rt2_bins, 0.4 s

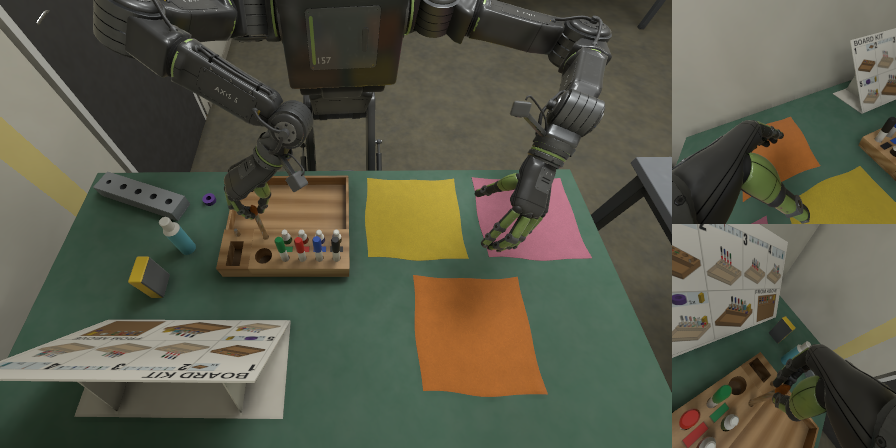R 465 -206 176, 0 -4 -100, 28 -96 4, 6, tips 15 34 124, 24 54 125, 6 57 125, -10 43 56, -22 41 51. L 522 258 203, -5 -46 -89, -99 11 0, 96, tips 15 12 123, 21 -106 124, 4 -106 125, -13 -107 122, -28 -104 102. Base. Camera 858 -33 760, -51 0 -86, 4 100 -2

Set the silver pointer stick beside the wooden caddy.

0 128 128 117 128 128 128 255 128 128 128 128 128 128 128 128 128 128 128 128 128 128 128 128 128 128 128 128 128 0 128 128 128 128 128 128 128 128 128 128 128 128 128 128 128 128 128 128
